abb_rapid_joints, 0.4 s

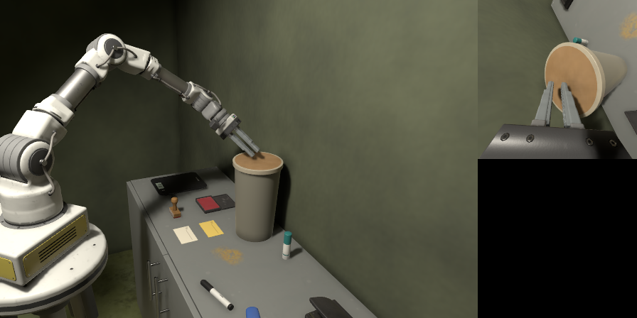R joints 3 50 -30 81 -40 39 8, 558 -401 315, 2 -77 -64, -2 64 -77, 15. Torso joints 415. Camera -599 -723 783, 88 28 -38, 32 -95 3
MoveAbsJ [3.4,50.3,-29.8,81.3,-40.0,38.8,8.1], vmax, fine, tool0;
g_MoveTo 14.8;
Set_torso [415.2];

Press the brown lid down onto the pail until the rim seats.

MoveAbsJ [0.0,45.2,-29.5,82.9,-39.4,44.0,6.6], vmax, fine, tool0;
g_MoveTo 79.6;
Set_torso [416.1];
